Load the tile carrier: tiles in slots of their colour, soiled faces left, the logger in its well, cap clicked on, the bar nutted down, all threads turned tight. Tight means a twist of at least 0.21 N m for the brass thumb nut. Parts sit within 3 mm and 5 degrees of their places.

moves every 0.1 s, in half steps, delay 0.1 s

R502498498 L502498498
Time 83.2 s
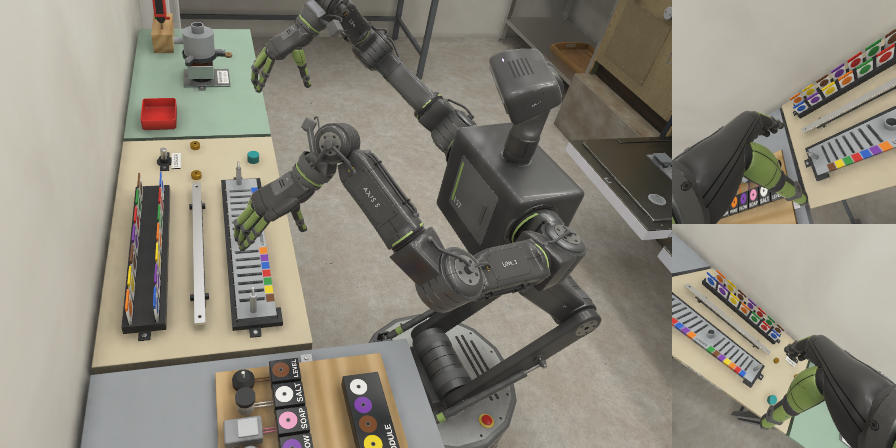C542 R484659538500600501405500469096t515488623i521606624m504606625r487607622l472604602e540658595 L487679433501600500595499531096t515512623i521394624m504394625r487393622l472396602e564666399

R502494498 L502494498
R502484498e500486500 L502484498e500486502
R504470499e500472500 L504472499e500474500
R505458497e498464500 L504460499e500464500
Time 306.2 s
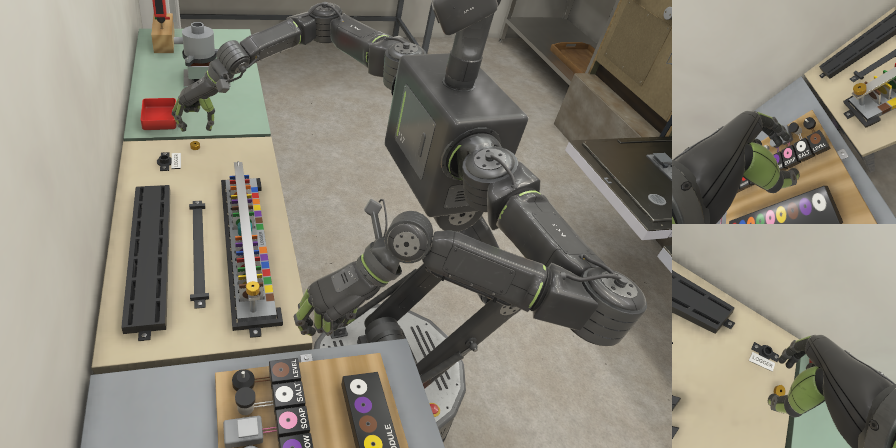C542 R424712567500600500400500493050t515514624i524579625m506580626r490540566l479539559e507653617 L515687390500600500596500528045t515483624i523424625m506423625r490460566l479461560e611646373

R485568546500504500500
R491538523
R501516506
hold
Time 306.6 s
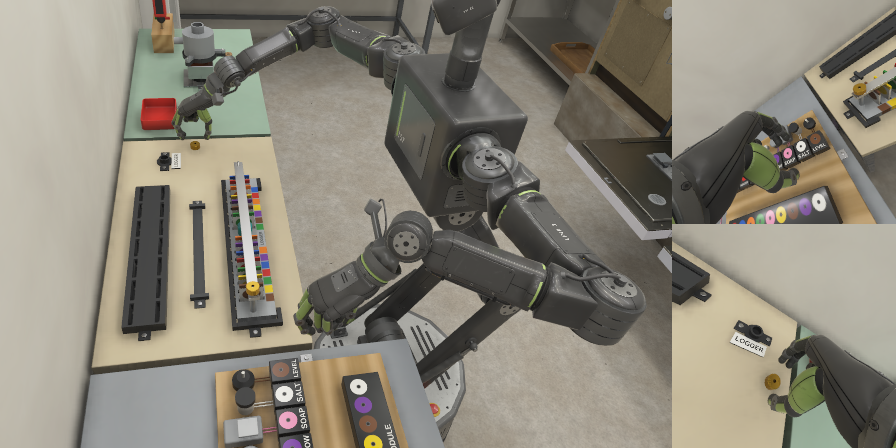C542 R420726577500600500400500497050t515514624i524579625m506580626r490540566l479539559e507656617 L515687390500600500596500528045t515483624i523424625m506423625r490460566l479461560e611647373

R502498498
hold
hold
hold
hold
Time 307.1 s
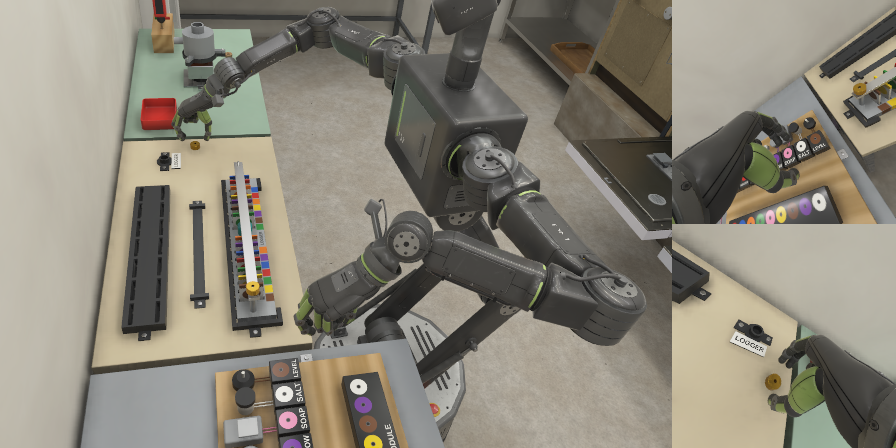C542 R419727577500600500400500497050t515514624i524579625m506580626r490540566l479539559e507656617 L515687390500600500596500528045t515483624i523424625m506423625r490460566l479461560e611646373

R502498498
R503498496
hold
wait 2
R503508507t500505500i500495500m500495500 L478508528500502502500t500495500i500504500m500504500
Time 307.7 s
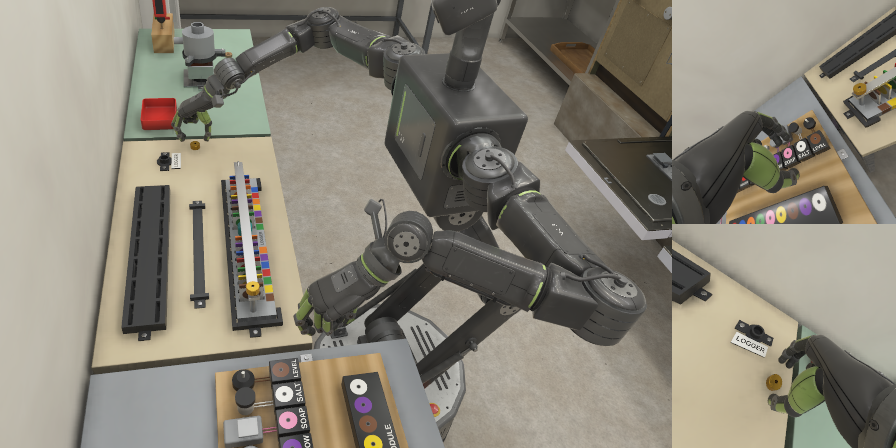C542 R420727577500600500400500497050t515514624i524579625m506580626r490540566l479539559e507656617 L515687390500600500596500528045t515483624i523424625m506423625r490460566l479461560e611646373

R502518511 L452520556500500502500
R500522508t500505500i500495500m500494500 L437528573500488500500t500499500i501500500m500499500
R500520502t500504500i500495500m500494500 L429532580500470500500t501495500i500502500m500501500r500500499l500500499
R502516500t500504500i500495500m500494500 L427532581502450500500t500501500i500499500m501500500r500499500l501500500e327554509
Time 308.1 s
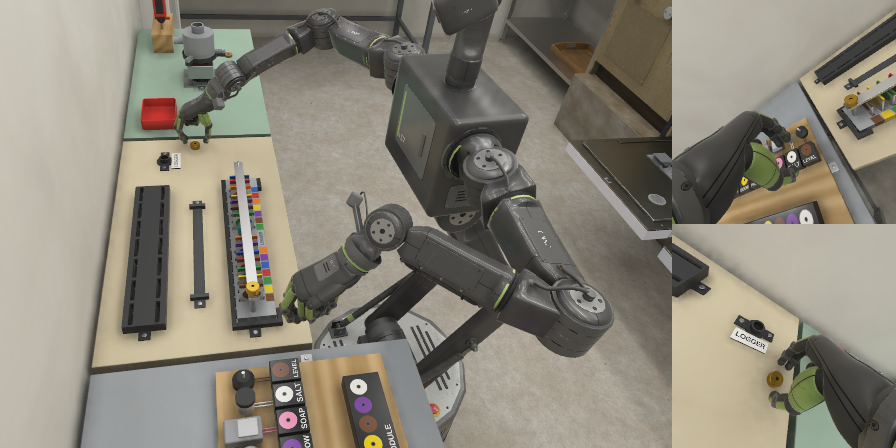C542 R420730578500600500400500497040t515519625i524574625m506574626r490540566l479539559e507657617 L506691400500600500595500531038t515479624i523427625m506426625r490460566l479461560e596652370

R502508500t500504500i500495500m500494500 L429530582502432502500t501496500i500502500m500503500l500500499e312544532
R502502500t500504500i500495500m500494500 L430530584502414502500t500501500r500500501l500500501e298518564
R504502501t500505500i500495500m500494500 L432530585500400500500t500495499i500502500r499500500l500500499e301480589
R502500500t500505500i500495500m500494500 L441526574500394500500t500501500l500500501e328444605
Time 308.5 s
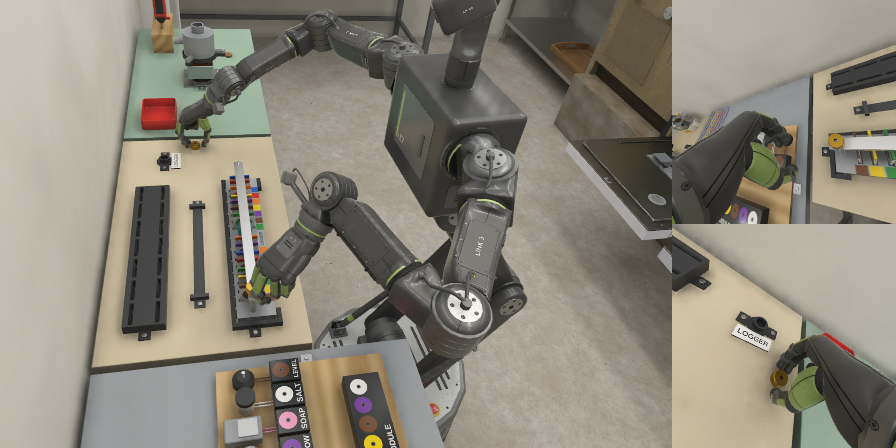C542 R419733578500600500400500497029t515524625i524568625m506567626r490540566l479539559e506658616 L489699417500600501568499573035t515477624i524428625m506428625r490459566l479461559e555661377

R502500500t500505500i500495500m500494500 L454520556498392500500e367422604
Rt500501500i500494500m500500499e495498497 L476508528500390500500e411418590
R504496499t500506498i500498499m500497498 L495500507500388502500r501500500e445424573
Rt501512497i499497499m500495498r500500498l500500498 L505498497500388502500l501500500e463432562
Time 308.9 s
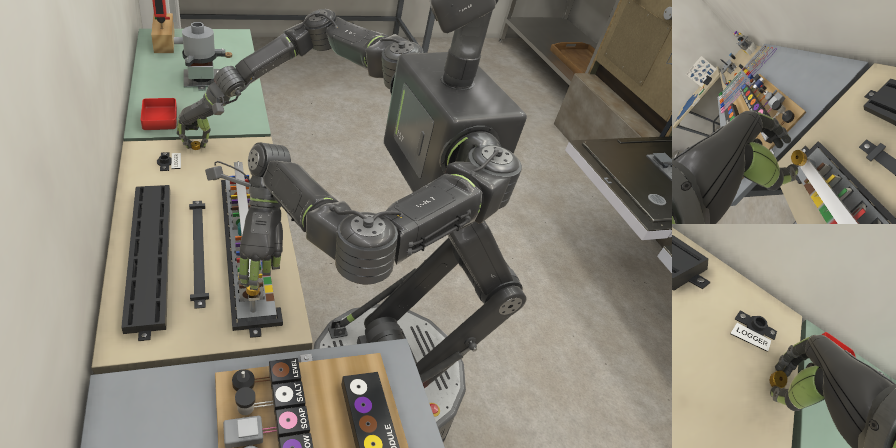C542 R419734578500600500400500497022t515525625i524563626m506563626r490540566l479539559e506657616 L478704430500600499493501600035t515478624i524429625m506428625r489460566l478461560e525646398

R504494499t501515496i499496498m500493498r500500497 L505498497502390500500e472438558
R502490498t501511497m500494498r500500497l501500497 L502498498502390500500e480454549
R502482498r500500497 L502498500502388502500e486488528
R502450498500498500500t501510498r500500497l501501498 L502498498502388502500
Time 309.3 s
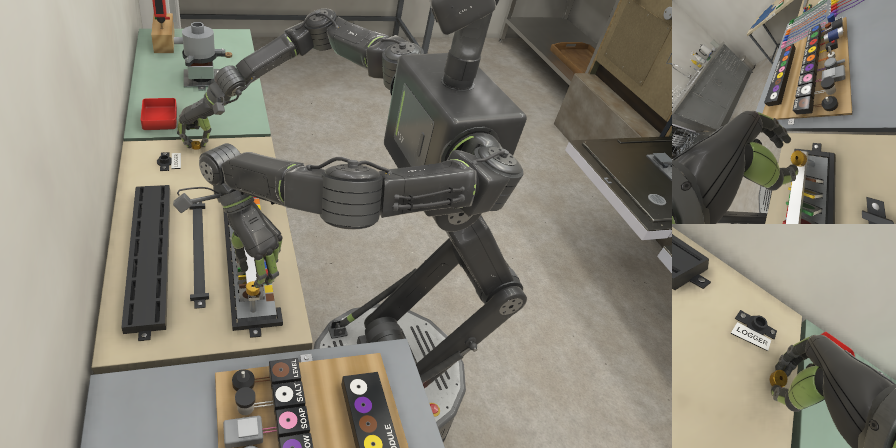C542 R420733578500600500400500497021t515527624i524564625m507563626r490540563l479539557e507657616 L478704429500600499420501560035t515478624i524429625m506428625r490460566l479461560e519633410

R503414496500496500500r500500497l500500498 L507500497502390500500
R503388495500494502500 L507498497502390500500
R510384490500490500500t501513497i499494498m499493497r500501497l500500498 L505500497502390500500
R534410462500482500500t501514496i499493498l500501498 L504498499502390500500
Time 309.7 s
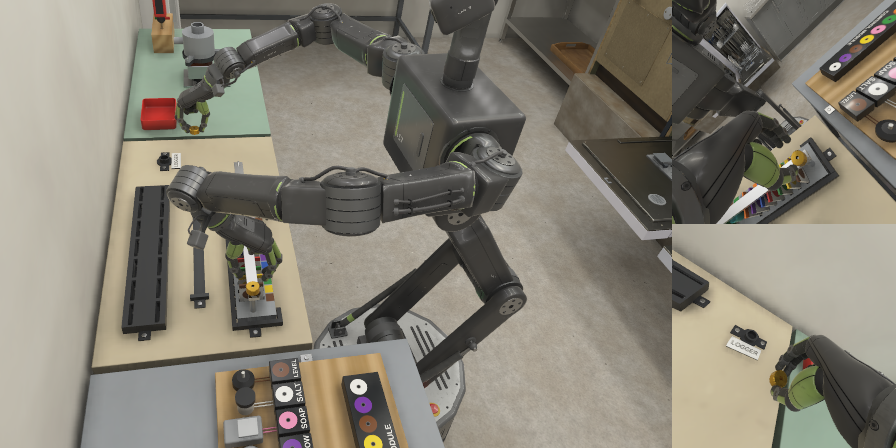C542 R419717578499600500400499494021t516527624i524564625m507562626r490540560l479539555e510653619 L478704429500600499402500479035t515478624i524429625m506428625r491460566l479461560e521636406

R558444432500476500500t501515496r500501498l500501498 L504498501502390502500
R572472416502476500500r500501498l500501498 L504498499502390502500
R577490409500476500500m500493497 L504498499502388502500
R580498406500474498500r499501499l500501499 L504498499502388502500e579480438
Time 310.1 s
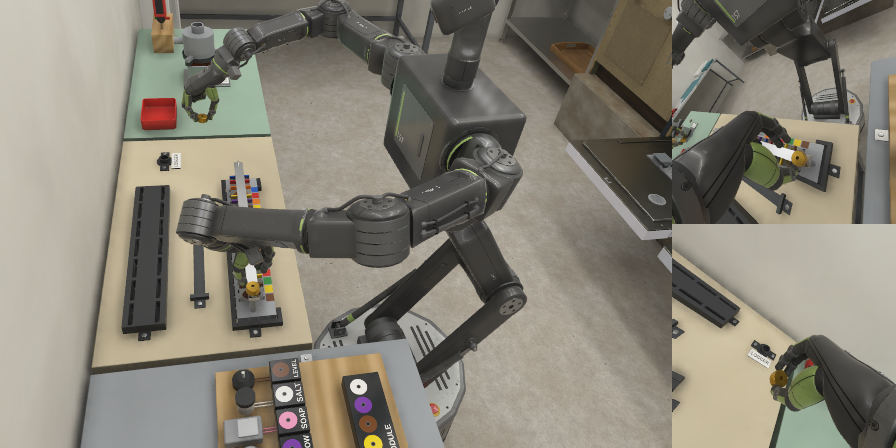C542 R430703566499600500402499478020t516527624i524563625m506562625r490541557l478541552e513650622 L478704429501600499451500413035t515478624i524429625m506428625r491460566l479461560e532637392

R580500406500474498500 L504498501502392502500
R579498408498474500500 L504498501502404502500
R575500411498474500500 L504498501502420502500e556482472
R559512430500476500500 L504498503502438502500e540490481
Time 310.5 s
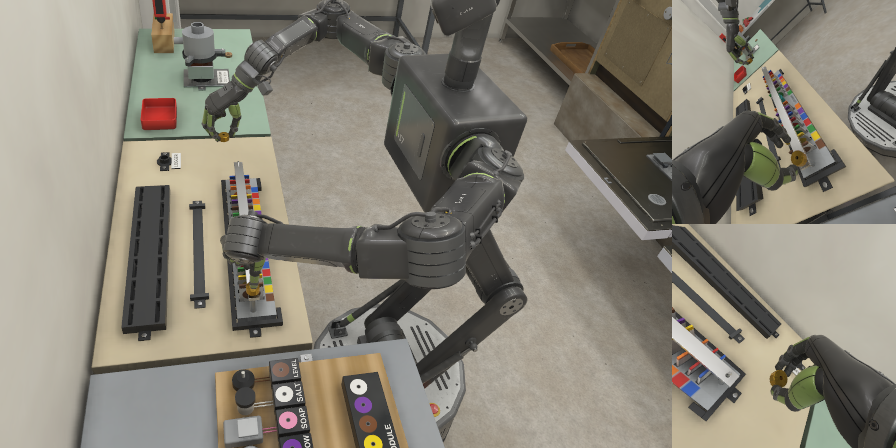C542 R448703545499600500408499460020t516527624i524563625m506562625r490542556l478542551e512651621 L478704429501600500529500404035t515478624i524429625m506428625r491460566l479461560e549632381

R540524453500480500500 L504500501500456502500e525498489
R521520478 L502506500500478500500
R507510493 L502512502
R502504500t499510498i499495499m500495499r500501499 L504512503
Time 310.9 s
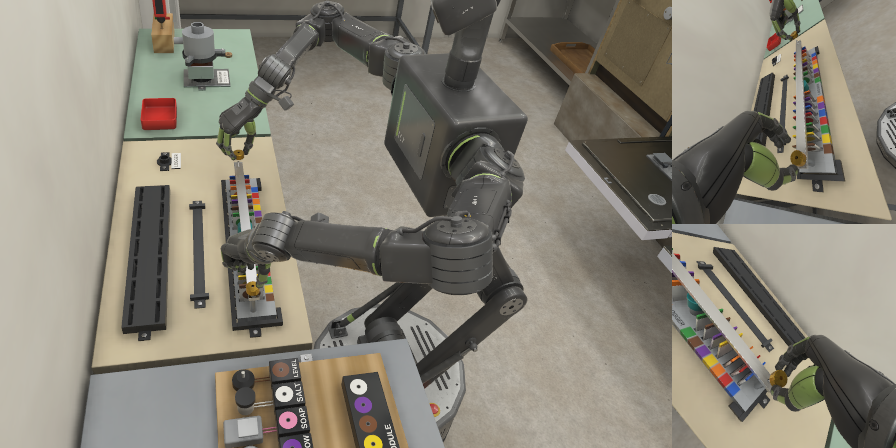C542 R457707534499600500415499448020t516527624i524563625m506562625r490542556l478542551e509652618 L478704429500600501560501420035t515478624i524429625m506428625r491460566l479461560e555631378

R502502500500498498500 L504508501
Rm500495498
R502498500500500500500
hold
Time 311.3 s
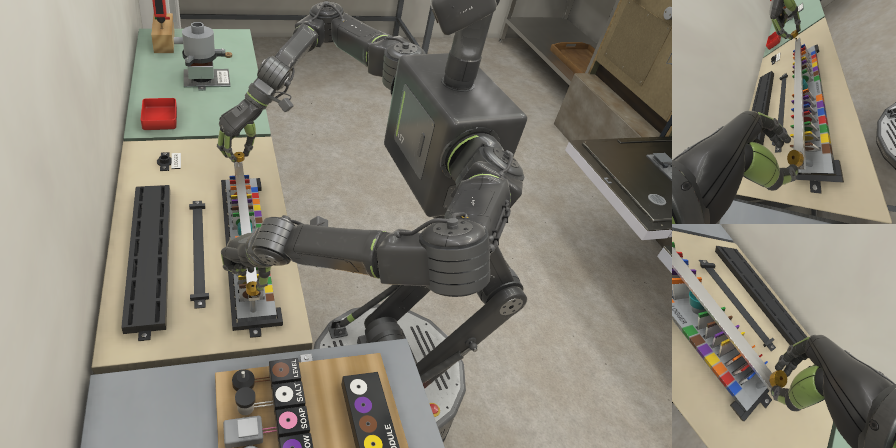C542 R457708534500600500415500447021t515527625i524563626m506563626r490543556l478542551e509652618 L479707429500600501560500420035t515478624i524429625m506428625r491460566l479461560e554632378

hold
R501498496502500502500
R499498496
R501500496
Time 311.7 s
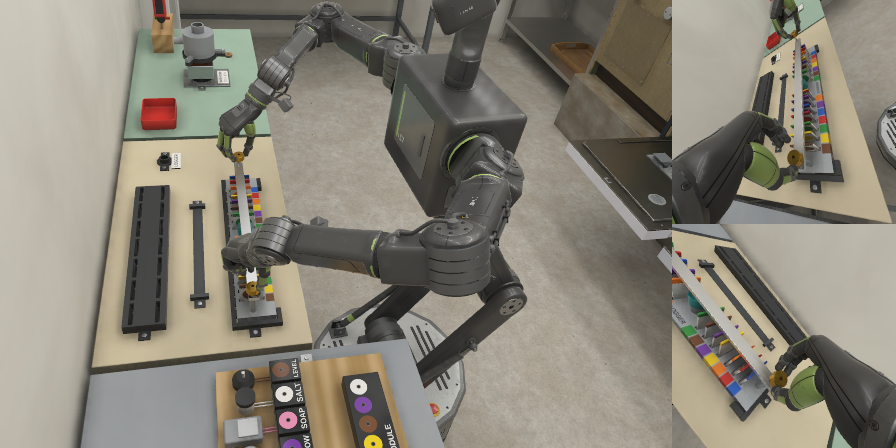C542 R457708534499600501415500447021t515527625i524563625m506562626r490543556l478542551e508652618 L479707429500600501560500420035t515478624i524429625m506428625r491460566l479461560e554632378

R500502498
R502504500 L502498500
R502504500t501511497
R502506500
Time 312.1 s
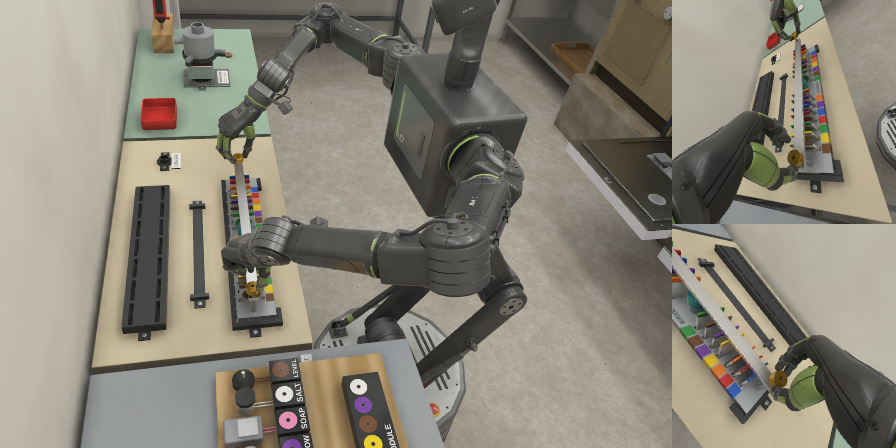C542 R457709534499600501415500447021t515527625i524563625m506562626r490543556l478542551e508653617 L479707429500600501560501420035t515478624i524429625m506428625r491460566l479461560e554632378

R502506500
R502506500
R502506500
R502504500t501513497i498494498m500494498
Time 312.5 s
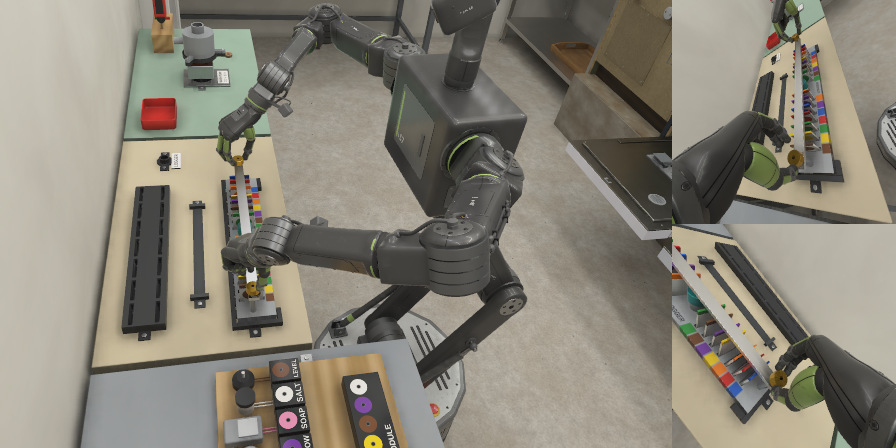C542 R457711534499600501415499447021t515527624i524563626m506563626r490543556l478542551e508653617 L478707429500600501560501420035t515478624i524429625m506428625r491460566l479461560e554632379

R502502500t501514496i498493497m500493497
Rt502515496
R502498498i499493498
hold
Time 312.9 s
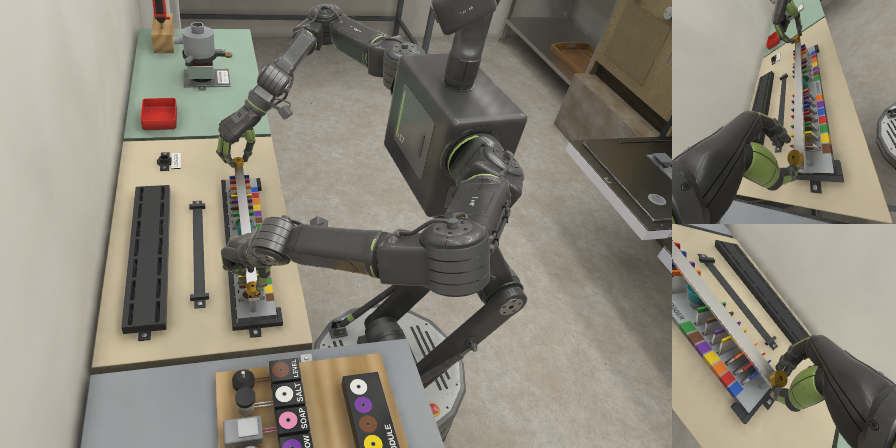C542 R457712534499600501415499447021t515527624i524563625m507562625r490543556l478542551e508654617 L478707429500600501560500420035t515478624i524429625m506428625r491460566l479461560e554632379

Rt501515496
Rt501511497i499495498m499495498
Rt500504499i500498499m500498499 L502502498
R502496500t500499500i500501500m500501500 L502506500
R504494501t500497500i500503500m501503500 L502510500
R505494503498498500500t500495500i500505500m500505500 L502514498
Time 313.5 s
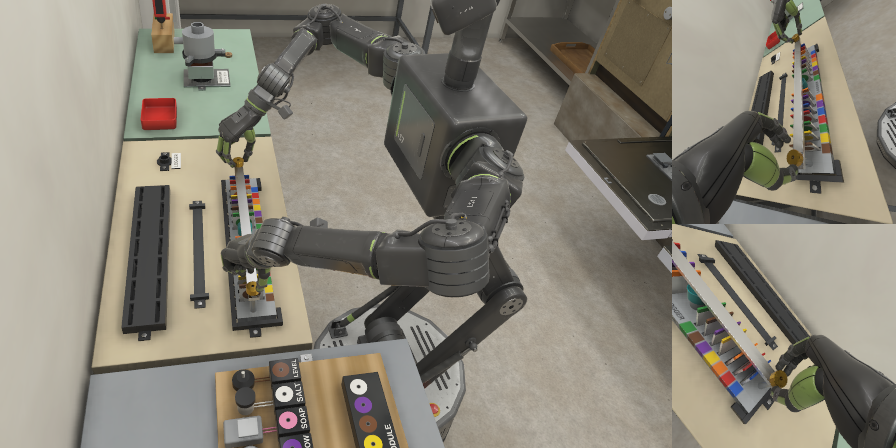C542 R457712534499600501415500447024t515525624i524565625m507564626r490543556l478542551e508654617 L478708430500600501560501420035t515478624i524429625m506428625r491460566l479461560e554632379

R505496503498494500500t500494500i500507500m500509500r500498504l501498504 L502516498
R504498501500492500500t500498500r500499503l500499503 L502516500
R502498500500492500500m500504500r500498506l501498505 L502512500
R500498500500492500500r500499504l500500503 L502508500
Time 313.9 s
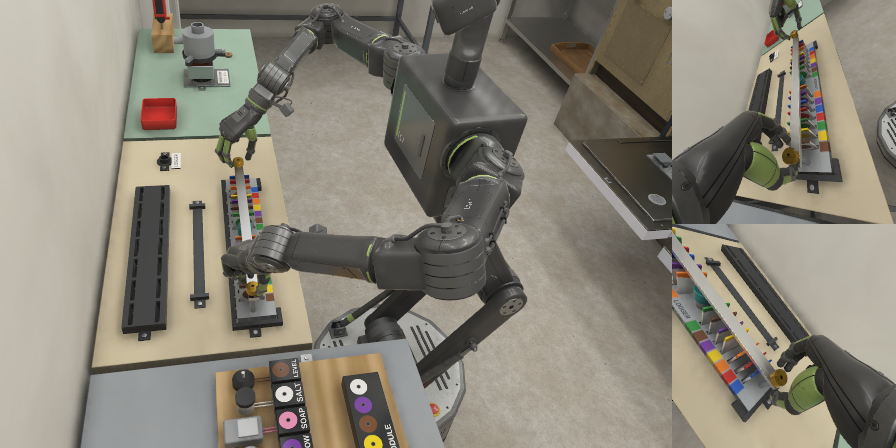C542 R457712534499600500418499443036t515521624i524572625m507572626r490541559l478540554e509653618 L478711429500600501560500420035t515478624i524429625m506428625r491460566l479461560e553634379

R502498500500494500500m500499500l500500503
R502498500500496500500r500500502l500500502
R502498500r500500502
Rr500500502l501500501
